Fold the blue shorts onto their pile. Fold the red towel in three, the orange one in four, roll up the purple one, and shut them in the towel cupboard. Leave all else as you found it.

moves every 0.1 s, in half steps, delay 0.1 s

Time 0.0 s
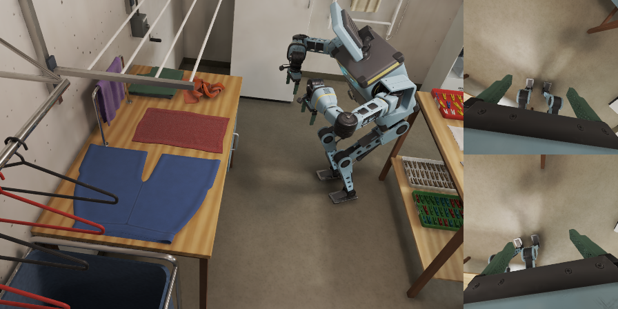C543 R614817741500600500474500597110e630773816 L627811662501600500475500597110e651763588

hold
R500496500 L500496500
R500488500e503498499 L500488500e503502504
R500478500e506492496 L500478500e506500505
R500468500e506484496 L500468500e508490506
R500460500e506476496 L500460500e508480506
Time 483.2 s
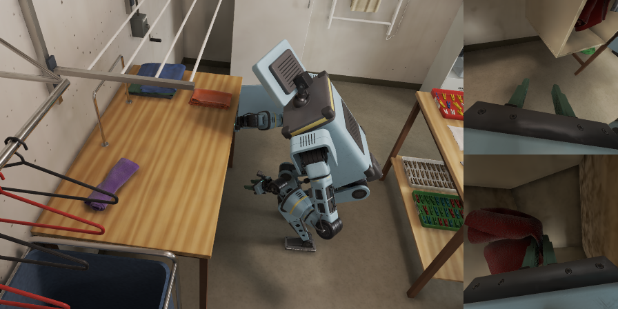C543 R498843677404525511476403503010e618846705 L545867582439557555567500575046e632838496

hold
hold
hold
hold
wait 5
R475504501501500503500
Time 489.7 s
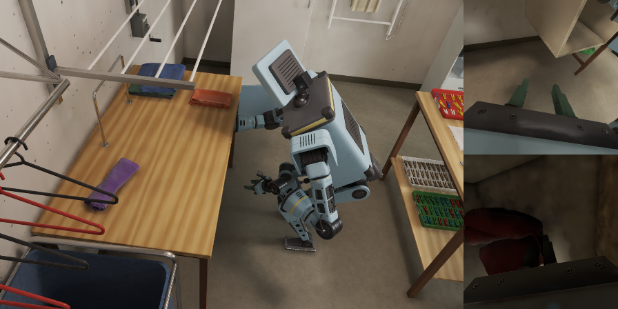C543 R452849682402516512484401501009e581840690 L545867582439557555567500575046e632838496

hold
hold
R504524500498500490500
R512550499495500478500
R524564496496500471500
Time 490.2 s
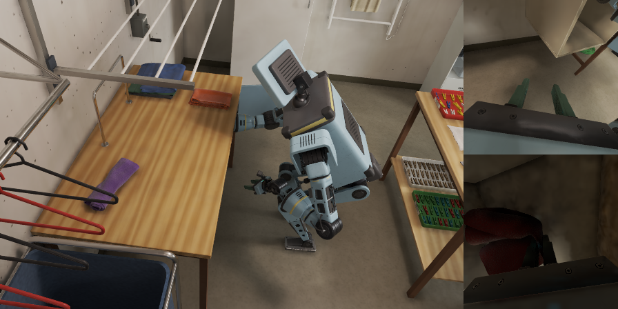C543 R452851682402519512482402502009e581840691 L545867582439557555567500575046e632838496

R534570494497500470500
R540576495496500467500
R540574495496498467500
R538572494496498467500
R540572495495500469500
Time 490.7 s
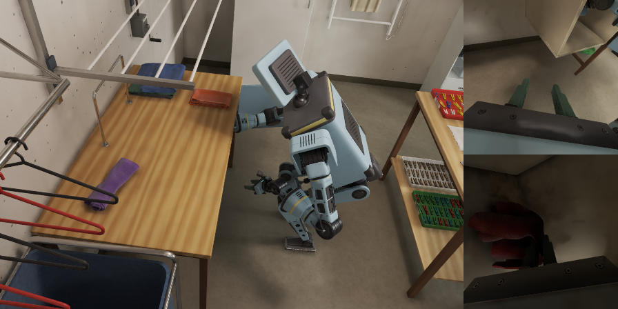C543 R461870681411545511455411506009e583839697 L545867582439557555567500575046e632838496

R540570495497500470500
R537568496497500470500
R523540498499500479500
hold
R500502500499500497500
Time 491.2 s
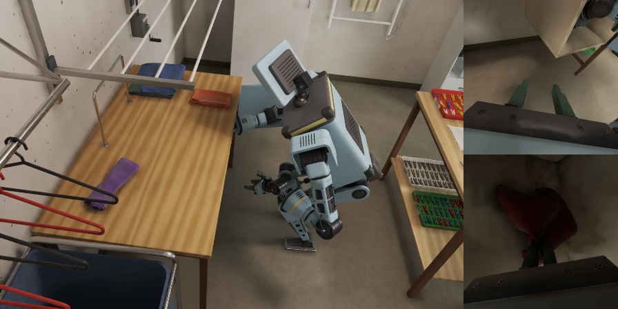C543 R471886680425566509435425508009e584838699 L545867582439557555567500575046e632838496

R500502500
hold
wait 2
R500500500
R499498493
R499496479
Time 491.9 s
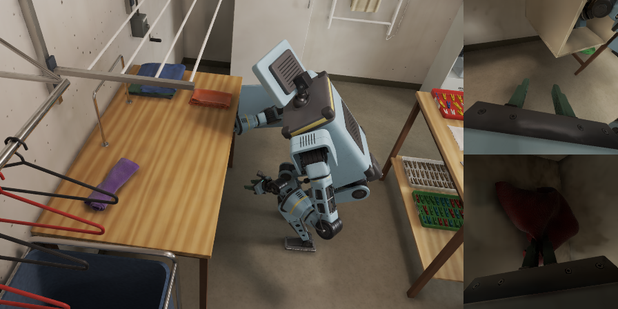C543 R471886680426567509434425509009e584838699 L545867582439557555567500575046e632838496

R497494470
R496492467
R496492467501498498500
R497492468
R498494466
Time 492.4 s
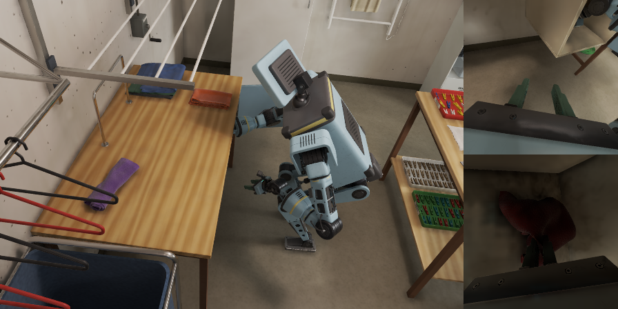C543 R470884672426567509434426508009e582839695 L545867582439557555567500575046e632838496

R497500468500498500500
R496504467
R496506467500496500500
R497506470501496498500
R497504470
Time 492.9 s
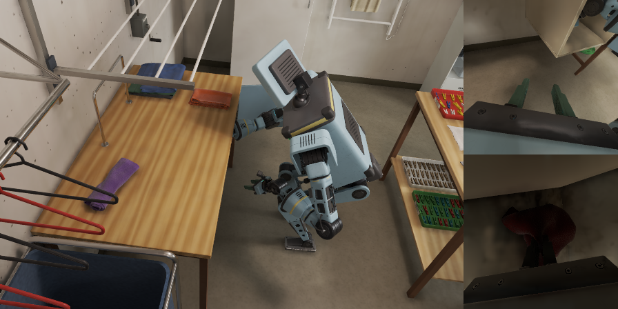C543 R469885663426567507434426506009e580840690 L545867582439557555567500575046e632838496

R497502474500498500500
R499502488500498500500
hold
hold
hold
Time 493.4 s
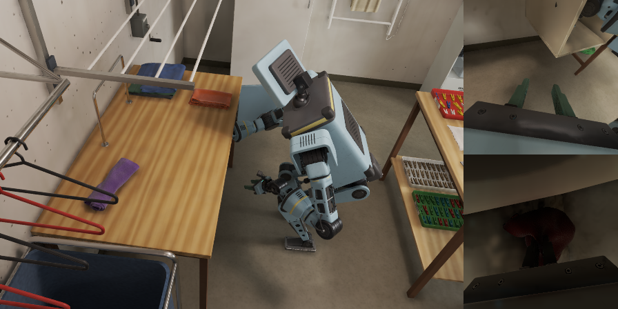C543 R468885659426567507433426506009e579840687 L545867582439557555567500575046e632838496

R500508500499502497500
R501516503500504496500
R500520504501504494500
R499518506498504495500
R500512513
R502506523
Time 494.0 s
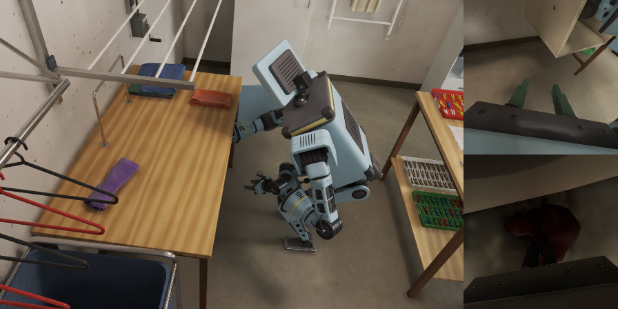C543 R468889660428569508431428508009e578840686 L545867582439557555567500575046e632838496

R502502529501500498500
R502502529
R500500529
R502500529
R500500529
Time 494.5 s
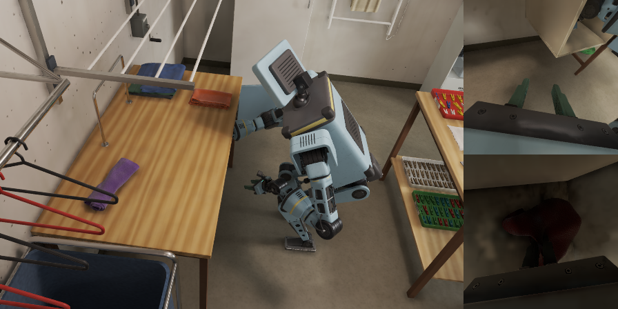C543 R469889667429569508431428508009e579839690 L545867582439557555567500575046e632838496

R501502525
R501500516
hold
hold
hold
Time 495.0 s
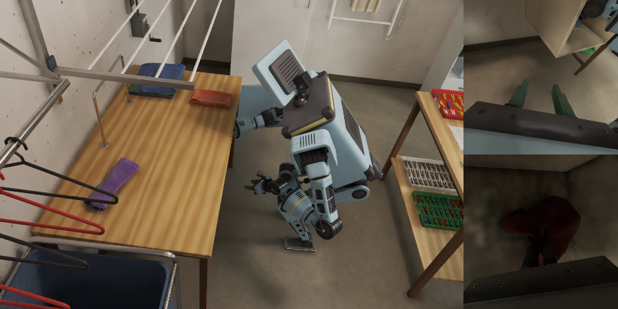C543 R469889672429570508431428508009e580839693 L545867582439557555567500575046e632838496

R488502501
R478502501
R472500498
R473500501
R473502501
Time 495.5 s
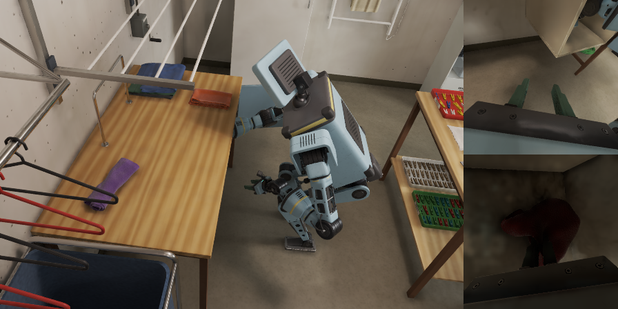C543 R464889672429570508431428508009e576837691 L545867582439557555567500575046e632838496

R473502501
R473502501
R473500501500502500500
R473502501
R474502499
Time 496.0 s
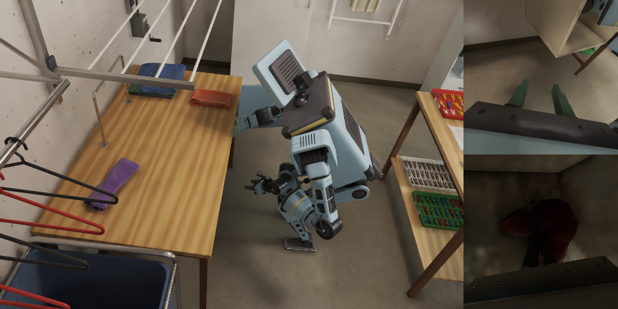C543 R457890673429569509431428509009e569833686 L545867582439557555567500575046e632838496

R485500499
hold
hold
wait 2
R500500500 L500504500
R498498499e498510508 L500512500e503510504
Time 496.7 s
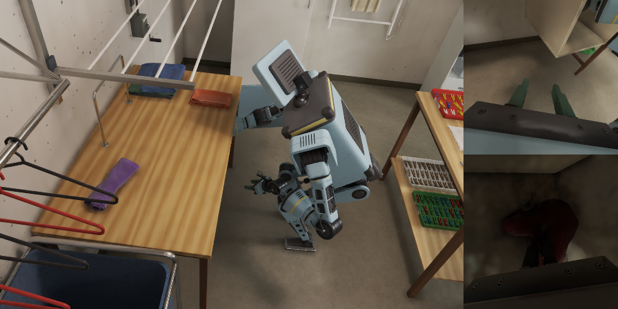C543 R454889672428569509431428508009e566831684 L545867582439557555567500575046e632838496

Re500524518 L500522500e505522504
R500500500e501536521 L500528500e503530504
Re502540523 L500532500e503532504
Re501544522 L500536500e503536504
Re499546522 L500538500e501538503
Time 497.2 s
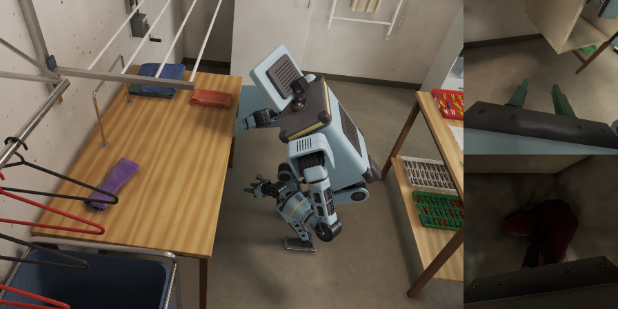C543 R454889672429569509431428509009e567838688 L545874582439557555567500575046e632844497

Re497544521 L500536500e501538503
R500500500e496540518 L500532500e503534504
Re496534514 L500528500e503530504
R500502500e496526509 L498522499e501524503
R500504500e497516507 L498514499e501516503
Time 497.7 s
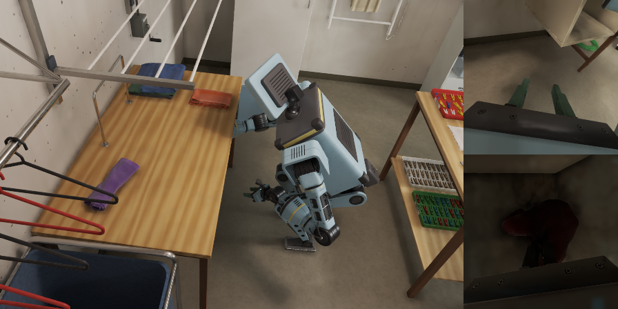C543 R454889672428569509431428509009e566849693 L545883582439557555567500575046e633853497

Re496506503 L500506500e503508504
hold
R500502500
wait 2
R498500499499500497510
R496496500499500497512
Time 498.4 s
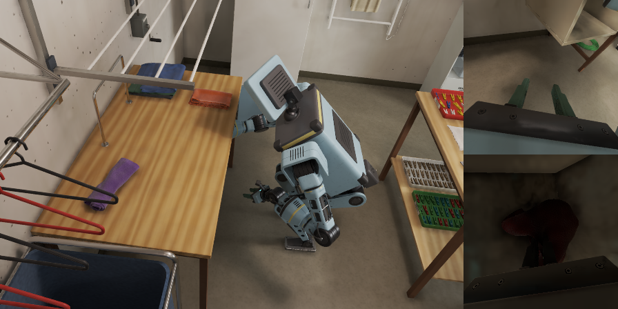C543 R454889673428569509431428509009e566851694 L545884582439557555567500575046e634855498

R496494500
R496494500500500500511
R496492500
R499490502
R520480500496502503500
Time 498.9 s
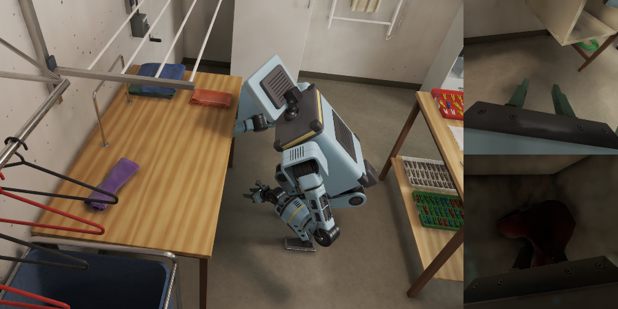C543 R453888673429570509431428509032e564850694 L545884582439557555567500575046e634855498

R539470501493506506504
R550464502491508505500
R547464502489510504500
R532476508483516503500
R512490512477522502500
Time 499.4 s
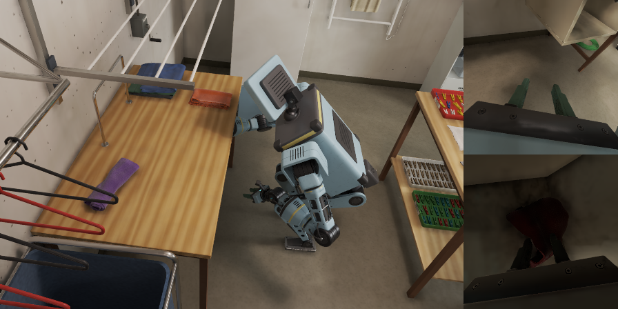C543 R463880673427568509434427517036e572854699 L545884582439557555567500575046e634855498

R502496514475524501500
R503498512475524501503
R502496514475524501500
R502496514475524501500
R502496514475526501500
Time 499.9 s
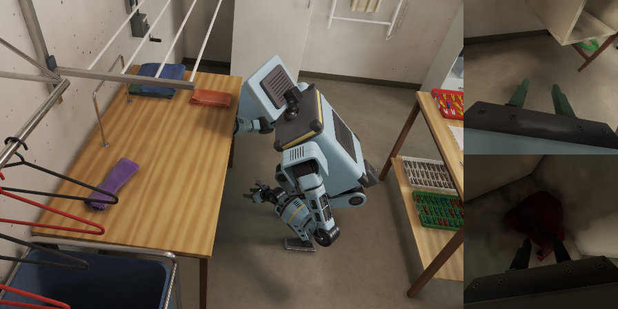C543 R465878677428569509443433547039e575857697 L545884582439557555567500575046e634855498

R502496514475526501503
R502496514475524501500
R502496514475524501500
R504496515475524501500
R504496515475524501500
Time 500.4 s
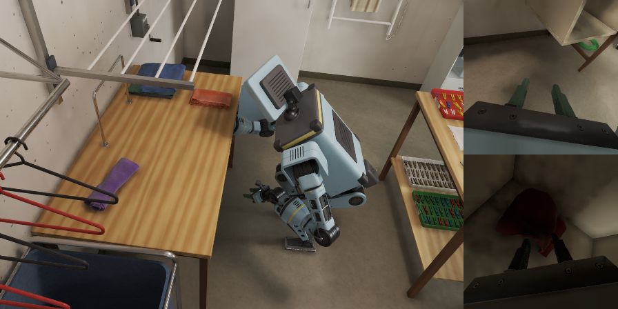C543 R465877680429570509458447574042e576859693 L545884582439557555567500575046e634855498

R502496514476524500500
R502496514478524501504
R502494514477526502500
R503496512475526501500
R502496514475524501500
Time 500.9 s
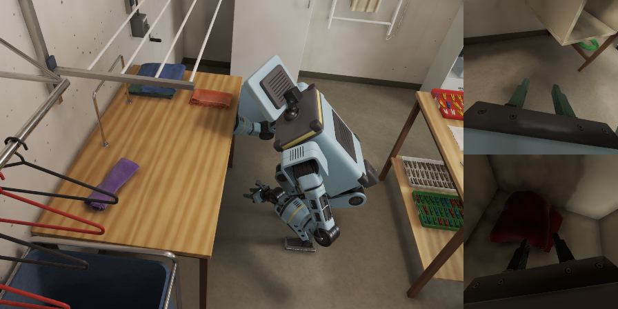C543 R466875685430571510478466591046e576861689 L545884582439557555567500575046e634855498

R502496514475524501500
R502496514475524501500
R503494512475524501504
R503496512475524501500
R503496512477522502500
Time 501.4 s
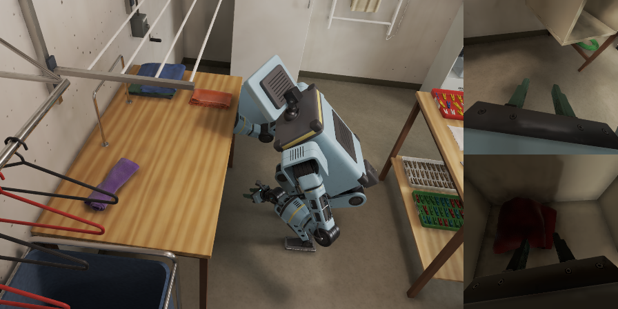C543 R467874688431572508501489599050e576862685 L545884582439557555567500575046e634855498

R503498508485514499500
R500498504496506500500
hold
hold
R485508508494506493500
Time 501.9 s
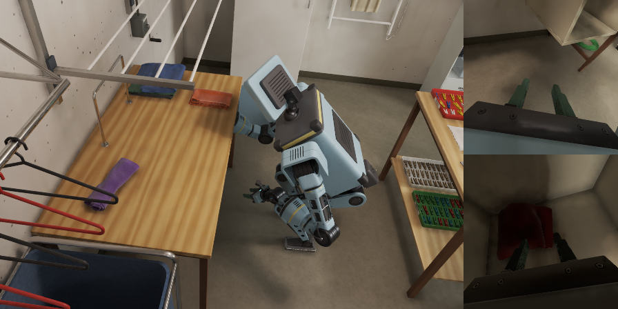C543 R467874690432572508512500599050e576862682 L545884582439557555567500575046e634855498

R470516517486512487497
R464520521483516485500
R465520519484516486500
R465518519485516484500
R467518518486514487500
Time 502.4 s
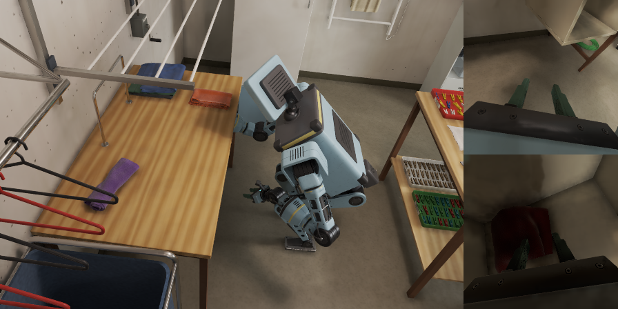C543 R460878694440580507523509597047e566856682 L545884582439557555567500575046e634855498

R475526510491508491500
R482534505
R488536503500502500500
R490534502
R494522499
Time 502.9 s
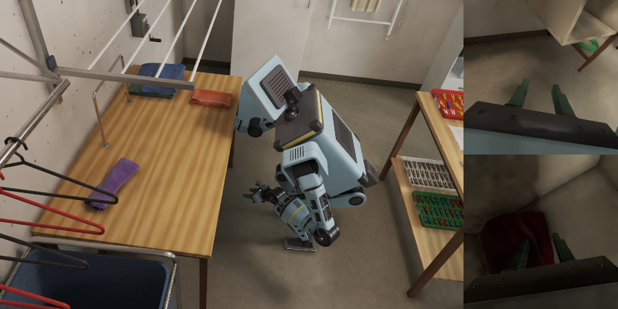C543 R454885697446584505530514594047e558849682 L545884582439557555567500575046e634855498

hold
R500500500
hold
hold
hold
R497496512501500503500
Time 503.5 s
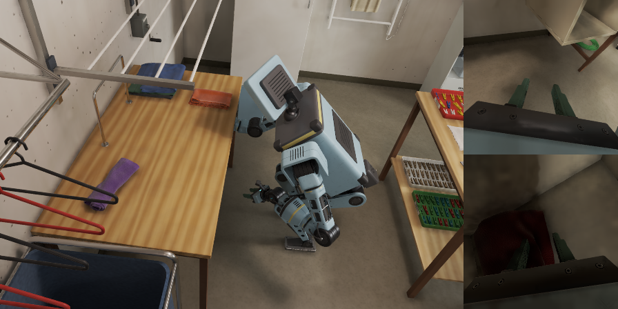C543 R453888697446584505530514594047e558849681 L545884582439557555567500575046e634855498

R492490521502500505500
R493488525501502507500
R492492521501502507500
R493502514
R496514509
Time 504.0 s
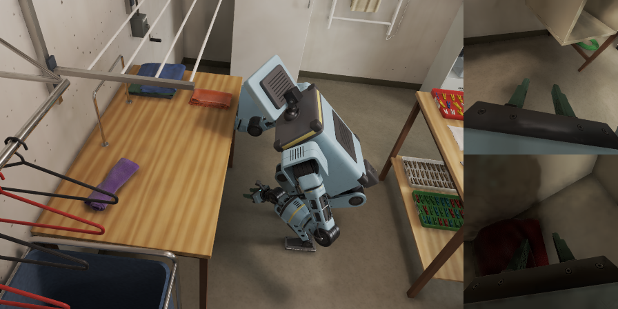C543 R451887702442581507531514594047e558848683 L545884582439557555567500575046e634855498

R495520506
R494520504
R494512495
R494506484
R494500480
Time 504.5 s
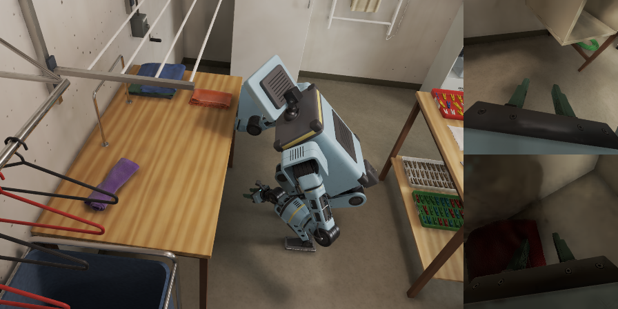C543 R450891702442581507530514594047e557847684 L545884582439557555567500575046e634855498

R496500480
R497502488
hold
R500500500
hold
hold
